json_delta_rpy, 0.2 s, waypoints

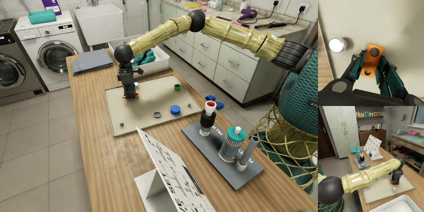R 781 -670 24, 0 0 -100, 58 81 0, 35. Camera 1102 39 612, -43 -60 -67, -79 61 -3

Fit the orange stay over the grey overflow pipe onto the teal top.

{"arm": {"position": {"x": 0.3, "y": 1.4, "z": 9.9}, "rotation": {"roll": 0.1, "pitch": 0.1, "yaw": -0.5}, "grip": 0.23}}
